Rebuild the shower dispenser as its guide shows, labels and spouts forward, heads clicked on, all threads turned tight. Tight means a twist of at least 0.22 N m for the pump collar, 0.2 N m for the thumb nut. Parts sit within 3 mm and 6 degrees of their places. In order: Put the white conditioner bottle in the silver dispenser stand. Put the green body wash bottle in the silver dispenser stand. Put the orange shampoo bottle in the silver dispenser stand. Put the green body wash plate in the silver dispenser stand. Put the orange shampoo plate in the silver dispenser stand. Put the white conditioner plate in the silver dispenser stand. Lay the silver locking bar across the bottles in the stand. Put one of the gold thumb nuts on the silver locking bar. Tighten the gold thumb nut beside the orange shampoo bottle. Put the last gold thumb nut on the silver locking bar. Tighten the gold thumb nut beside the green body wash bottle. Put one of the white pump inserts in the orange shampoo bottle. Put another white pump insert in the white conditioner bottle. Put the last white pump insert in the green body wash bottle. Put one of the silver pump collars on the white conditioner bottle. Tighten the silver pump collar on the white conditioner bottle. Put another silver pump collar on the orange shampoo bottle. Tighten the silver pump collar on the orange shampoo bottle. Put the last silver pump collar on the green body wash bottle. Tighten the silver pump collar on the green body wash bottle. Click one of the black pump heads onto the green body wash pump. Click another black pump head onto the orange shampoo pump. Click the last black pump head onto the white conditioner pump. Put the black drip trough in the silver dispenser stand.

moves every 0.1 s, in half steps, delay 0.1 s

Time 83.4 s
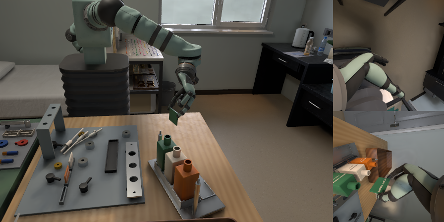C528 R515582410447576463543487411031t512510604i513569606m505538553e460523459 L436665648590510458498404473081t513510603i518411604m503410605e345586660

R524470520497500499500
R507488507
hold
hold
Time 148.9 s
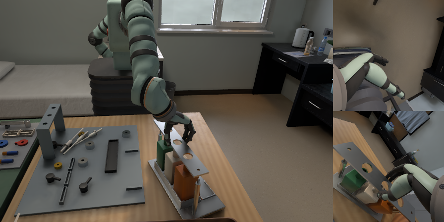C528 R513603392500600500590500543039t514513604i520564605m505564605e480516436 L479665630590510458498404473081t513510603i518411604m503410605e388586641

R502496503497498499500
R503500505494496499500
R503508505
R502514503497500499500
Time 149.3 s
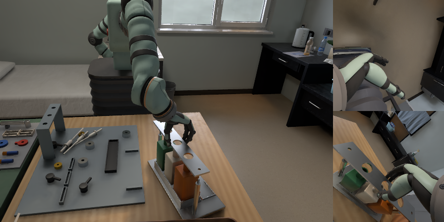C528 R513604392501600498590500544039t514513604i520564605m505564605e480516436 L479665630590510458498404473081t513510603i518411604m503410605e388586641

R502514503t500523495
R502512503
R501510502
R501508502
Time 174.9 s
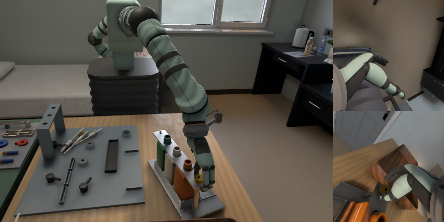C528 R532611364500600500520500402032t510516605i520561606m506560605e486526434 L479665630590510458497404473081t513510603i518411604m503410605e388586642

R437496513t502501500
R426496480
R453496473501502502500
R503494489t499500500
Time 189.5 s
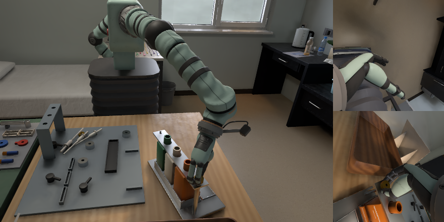C528 R527611364500600500440500420017t509524604i520553605m506554604e497537437 L479665630590510458498404473081t513510603i518411604m503410605e388586641

R501496502500502500500t508519494i499492498m499491497
Rt503507499i500497499m500497499
Rt500499500i500501500m500501500
Rt500499500m500501500
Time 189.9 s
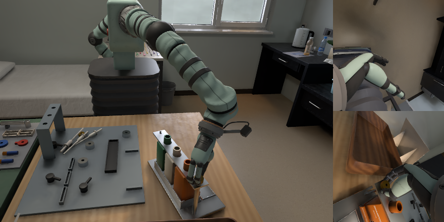C528 R527611364500600500440500420018t509523604i520554605m506555605e497538437 L479665630590510458498404473081t513510603i518411604m503410605e388586641

Rt501499500i499502500m500502500
Rt501498500i500503500m500502500
Rt502495500i500505500m500505500
Rt503495500i500505500
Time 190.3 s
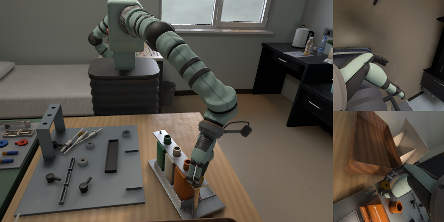C528 R527611364500600500439500421025t509520604i520557605m506558605e497538437 L479665630590510458498404473081t513510603i518411604m503410605e388586641

Rt503497500i500503500m500502500
hold
Rt501501500
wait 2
Rt501500500m500501500
hold
R502494503500498500500
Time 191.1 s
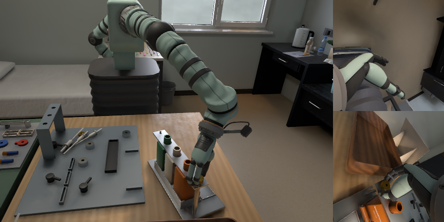C528 R527611364500600500439500421030t512518604i520560605m506561605e497538437 L479665630590510458498404473081t513510603i518411604m503410605e388586641

R504492502502492499500
R501494502502468499500
R499496503500442500500
R499496503500430500500
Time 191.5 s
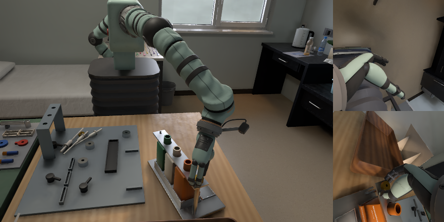C528 R527611364500600500460500408030t513518604i520560605m506561605e492532435 L480665630590510458498404473081t513510603i518411604m503410605e388586641

R500496504500428500500
R500496504500428500500
R501496502500434500500
R503496501500458500500
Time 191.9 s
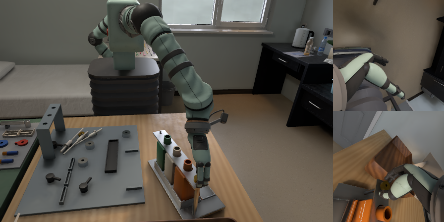C528 R527611364500600501512501401030t513518604i520560605m506561605e486524435 L479665630590510458498404473081t513510603i518411604m503410605e388586641

hold
R502498503502496499500
hold
hold
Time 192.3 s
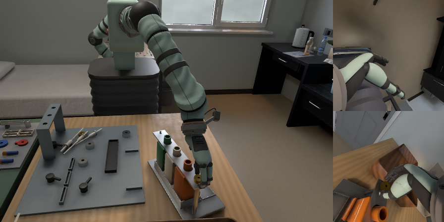C528 R527611364500600501520501402030t513518604i520560605m506561605e485524435 L479665630590510458498404473081t513510603i518411604m503410605e388586641

hold
hold
R499496503
R498496501
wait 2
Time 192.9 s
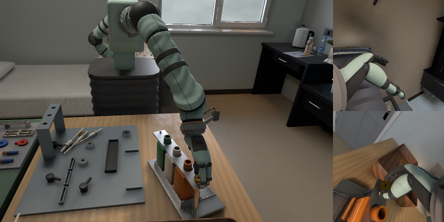C528 R526611364500600501520501402030t513518604i520560605m506561605e485524435 L479665630590510458498404473081t513510603i518411604m503410605e388586641

hold
Rt500504500i500496500m500496500
hold
Rm500496500
Rt500499500i500497500m500496500
Ri500497500m500496500
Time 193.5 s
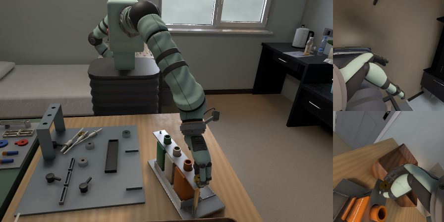C528 R526611364500600501520501402024t513520604i520556605m506557605e485524435 L479665630590510458498404473081t513510603i518411604m503410605e388586641

Ri500497500m500496500
Rt500501500i500501500m499500500
Rt501515497i499496499m499495498
Rt503527491i498490496m499489495
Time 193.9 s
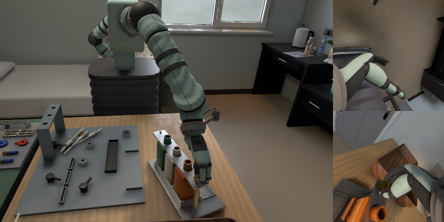C528 R527611364500600501520501402021t513521604i520554605m505554605e485524435 L479665630590510458498404473081t513510603i518411604m503410605e388586641

Rt503531488i498486496m499486494
R501496502498520501500t503531486i498486495m499485493
R501496502498552501500
R498496501500562500500t503531485i498486494m500485492
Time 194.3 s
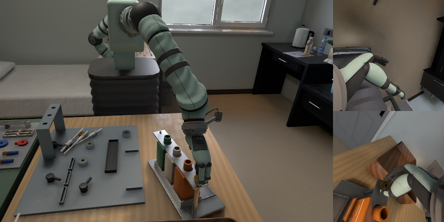C528 R527611364500600501502501400016t513524604i519552604m504554605e487525435 L479665630590510458498404473081t513510603i518411604m503410605e388586641

R498496501500548500500m501484492
R497496502498534501500t505530486i499487495
R495496503498528501500t507529487i499489496
R495496503501528502500t508528488m498484492
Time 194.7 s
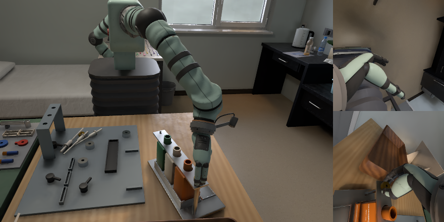C528 R527611364500600500473500404016t509525603i520551604m507555605e490529435 L480665630590510458498404473081t513510603i518411604m503410605e388586641

R497496502501528502500t508526489i498491497e525518506
R497496502500528500500t508524490i498492497m498484493
R496496505500528500500m499485493
R495496503500528500500t509523491i498493497
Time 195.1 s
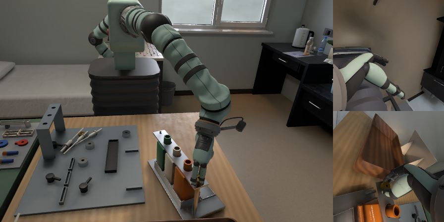C528 R527611364500600501453501412016t508525603i520551604m506556605e494533436 L480665630590510458498404473081t513510603i518411604m503410605e388586641

R495496503500530500500
R496496505500524500500t510523491
Rt511525490i498492497m499484493
R496496505t511526489i498491496
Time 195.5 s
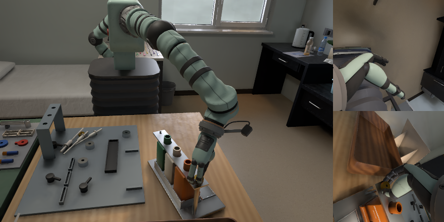C528 R527611364500600501441501420016t508525603i520551604m504555605e498537437 L480665630590510458498404473081t513510603i518411604m503410605e388586641

Ri498490496m500483492
Rt512527488
Rt506514496i498495499m500491497
Rt499500500i499500500m499500500
Rt500499500i499501500m500501500
Rt500498500i500502500m500502500
Rt501498500i500502500m500502500
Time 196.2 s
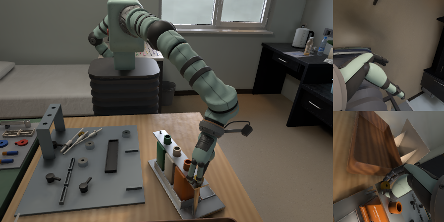C528 R527611364500600501440501420019t507523603i521553604m504557605e498537437 L480665630590510458498404473081t513510603i518411604m503410605e388586641

Rt501498500i500502500m500503500
Rt501496500i500503500
Rt500497500
hold
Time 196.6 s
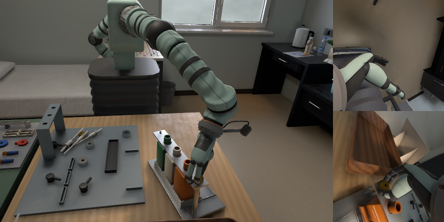C528 R526611364500600501440501420027t508519603i521557605m504560605e498537437 L479665630590510458498404473081t513510603i518411604m503410605e388586641

Rt502498500i499502500
Rt503499501i499502501m501501500
Rt503499501i499502501
Rt503500501
Ri500501500
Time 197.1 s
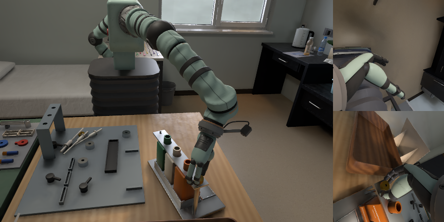C528 R527611364500600501440501420030t511518604i520560606m505561605e498537437 L479665630590510458498404473081t513510603i518411604m503410605e388586641

R501490502
R501480502
R499468503
R500454504
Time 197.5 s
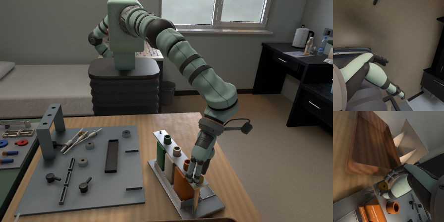C528 R526607364500600501440501420030t513518604i520560605m505561605e497534437 L479665630590510458498404473081t513510603i518411604m503410605e388586641

R502446503
R501446502
R499454503
R501466502
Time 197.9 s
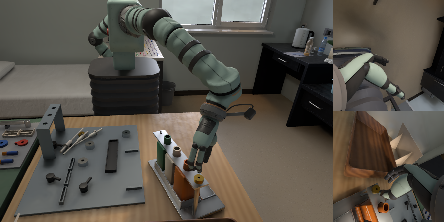C528 R526597364500600501440501420030t513518605i520560605m505561605e494528436 L479665630590510458498404473081t513510603i518411604m503410605e388586641

R501480502
hold
R502496503
hold
hold
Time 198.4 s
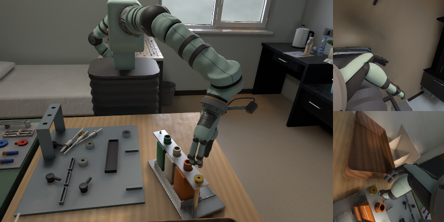C528 R527595364500600501440501420030t513518605i520560605m505561605e494526436 L479665630590510458498404473081t513510603i518411604m503410605e388586641

B501501497
B502503487
B505507474
B507511460
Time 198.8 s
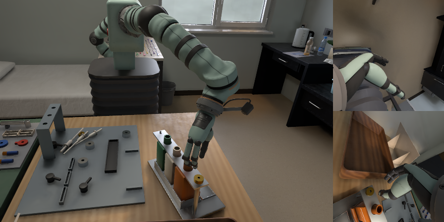C528 R519595362500600501437501422030t513518605i520560605m505561605e489526436 L483665630589510454496404473081t513510603i518411604m503410605e392586645

B509514449
B511516439
B513518432
B514520428
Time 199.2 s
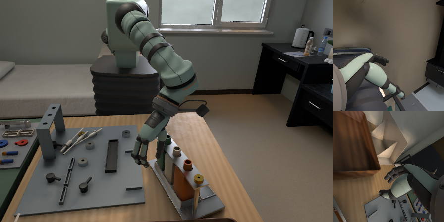C528 R485594362501600501424501435030t513518605i520560605m505561605e469526440 L498665632579509439492404474081t513510603i518411604m503410605e411586663

B514520427
R504498502501500502500 B514519428
B513518432
B511516440
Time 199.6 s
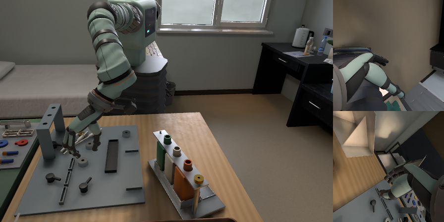C528 R446595369500600501412501453030t513518605i520560605m505561605e447527448 L516665630564510424486404476081t513510603i518411604m503410605e439586679

B509514449
B508511460
B505507473
B502503487
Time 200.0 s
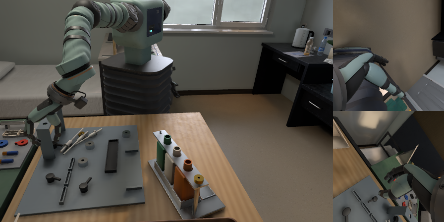C528 R424594377500600501407501464030t513518605i520560605m505561605e435527455 L527665627554510416483404478081t513510603i518411604m503410605e456586685

hold
hold
hold
hold
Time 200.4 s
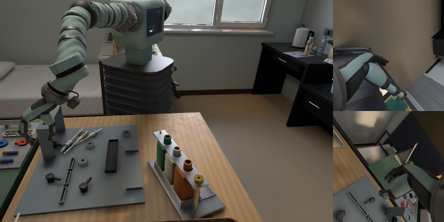C528 R422595377500600501406501465030t513518605i520560605m505561605e434527456 L527665626553510416483404478081t513510603i518411604m503410605e456586685

hold
hold
hold
hold
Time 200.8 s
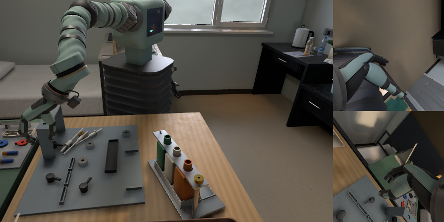C528 R423594378500600501406501465030t513518605i520560605m505561605e434527456 L527665627553510416483404478081t513510603i518411604m503410605e456586685

R501500506500504500500
R501502513497510499500
R500506523497516499500
R500508531496522500500
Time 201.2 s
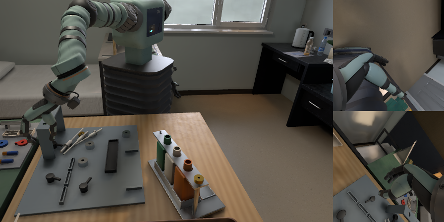C528 R422596380501600500404501472030t513518605i520560605m505561605e433526456 L527665627553510416483404478081t513510603i518411604m503410605e456586685

R501512535494526499500
R500516542494532499500
R500518545493536500500
R500518545493536500500
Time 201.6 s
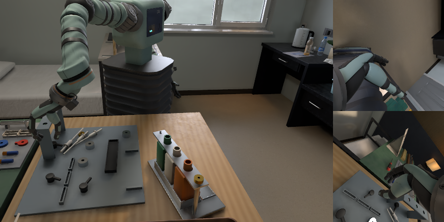C528 R422600388501600494400500495030t513518605i520560605m505561605e431523458 L527665627553510416483404478081t513510603i518411604m503410605e456586685

R501518547493536500500
R501518547494536501500
R501518547494536501500
R502518548494536501500
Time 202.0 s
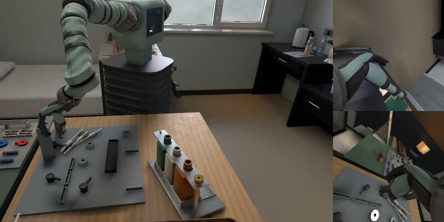C528 R421605398498599489402500522030t513518605i520560605m505561605e429522458 L527665627553510416483404478081t513510603i518411604m503410605e456586685

R501518547494536501500
R501520547495536503500
R501520547495536503500
R501518547495536503500
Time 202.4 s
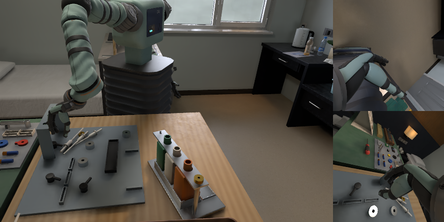C528 R421610408492599485412501548030t513518605i520560605m505561605e428521459 L527665627553510416483404478081t513510603i518411604m503410605e456586685

R503518546496536505500
R501518544496536505500
R500518545496536505500
R501518547496536505500
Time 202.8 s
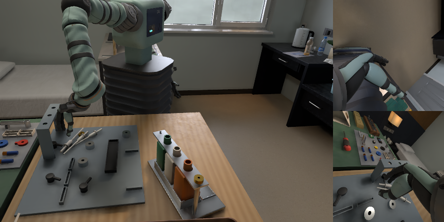C528 R420614418485598484429500570030t513518605i520560605m505561605e428522459 L527665627553510416483404478081t513510603i518411604m503410605e456586685

R503520546496536505500
R503520546496536505500
R503518546497536507500
R501518544497536507500
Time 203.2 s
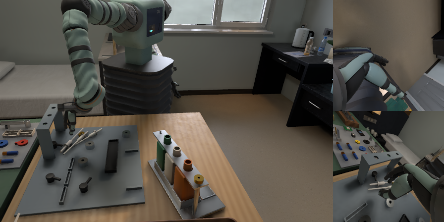C528 R420619428476596486451500587030t513518605i520560605m505561605e428523458 L527665627553510416483404478081t513510603i518411604m503410605e456586685

R501520544497536507500
R501520544497534507500
R501518544500536507500
R501518544500536507500
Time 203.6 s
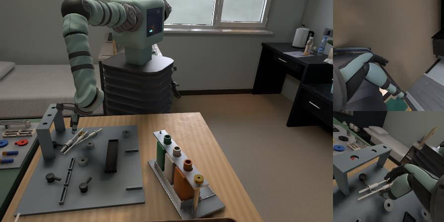C528 R420624437468594492476500597030t513518605i520560605m505561605e428525458 L527665627553510416483404478081t513510603i518411604m503410605e456586685

R501518544500536507500
R501518544500536507500
R500518542500534507500
R502518541501534506500
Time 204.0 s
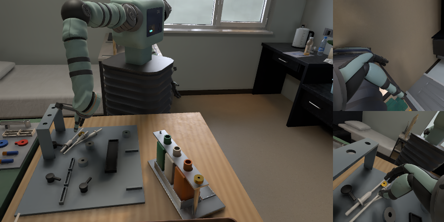C528 R419629447462592501503500600030t513518605i520560605m505561605e427528458 L527665627553510416483404478081t513510603i518411604m503410605e456586685

R502516537501530506500
R500512531500524504500
R501510521501516502500
R503508512501510502500
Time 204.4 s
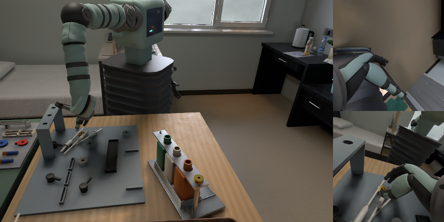C528 R419633454460591509521500598030t513518605i520560605m505561605e427530458 L527665627553510416483404478081t513510603i518411604m503410605e456586685

R501504506
R500500504500502500500
R502498503500502500500
hold
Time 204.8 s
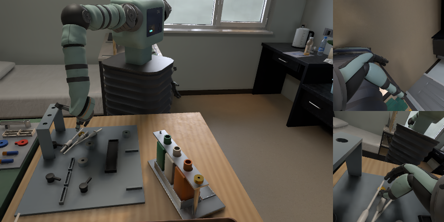C528 R419634455459591511524500597030t513518605i520560605m505561605e427531457 L527665627553510416483404478081t513510603i518411604m503410605e456586685

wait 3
Rt500499500i500502500m500499500
Rt500493501i499509501m500493497
Rt500483501i496519501m499479481
Rt500476499i494524499m500478468
Rt500477498i495520498m500485466
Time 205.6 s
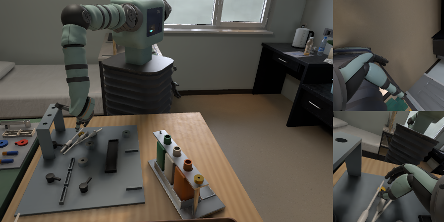C528 R419634455459591511524499597039t512508606i518573607m505546595e427531457 L527665627553510416483404478081t513510603i518411604m503410605e456586685

Ri498512497m501495475
Ri498505498m501499487
hold
hold
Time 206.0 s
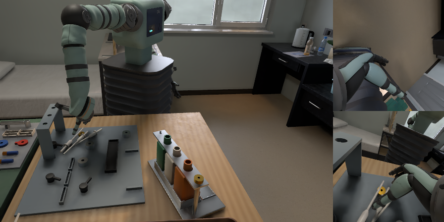C528 R419634455459591511524499597059t512490603i514586605m505537564e427531457 L527665627553510416483404478081t513510603i518411604m503410605e456586685

Rm500500499
Rt500508501i499496500
Rt500513501i499491500
Rt500516501i500489500
Rt500513500i500492499
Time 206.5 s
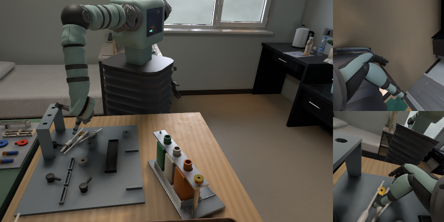C528 R419634455459591511524499597047t513498604i512579606m505537563e427531457 L527665627553510416483404478081t513510603i518411604m503410605e456586685

Rt500513500i500492499
Rt500507500i500489500
Rt500506500i500494500
Rt500503500i500495500
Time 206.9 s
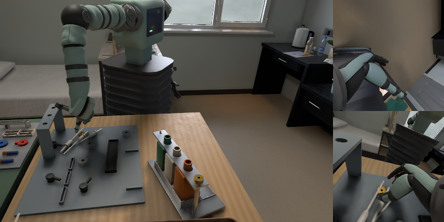C528 R419634455459591511524499597028t513511604i513567605m505537563e427531457 L527665627553510416483404478081t513510603i518411604m503410605e456586685

Ri500497500
Rt500499500i500499500
Rt501509499i501489499m500500499
Rt500502500i500499500m500499500
Rt501510499i501491499m500500499
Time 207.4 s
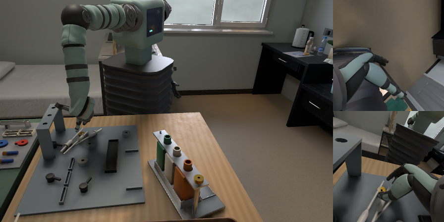C528 R419634455459591511524499597020t513516604i513560605m505537562e427531457 L527665627553510416483404478081t513510603i518411604m503410605e456586685

Rt500498500i500504500m500500501
hold
hold
hold
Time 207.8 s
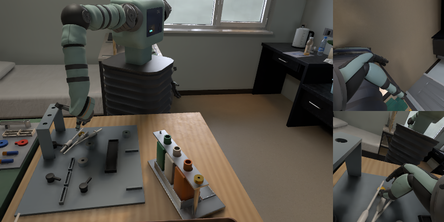C528 R419634455459591511524499597020t513517604i513562605m505537563e427531457 L527665627553510416483404478081t513510603i518411604m503410605e456586685

hold
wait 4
R503500501
R501510502
R499520503
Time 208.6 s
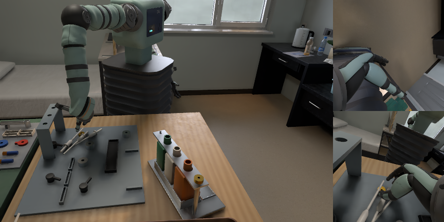C528 R419635455459591511524499597022t513516604i513563605m505537563e427532457 L527665627553510416483404478081t513510603i518411604m503410605e456586685

R501526502498500501500
R503528501
R503524501e513522494
R501516502
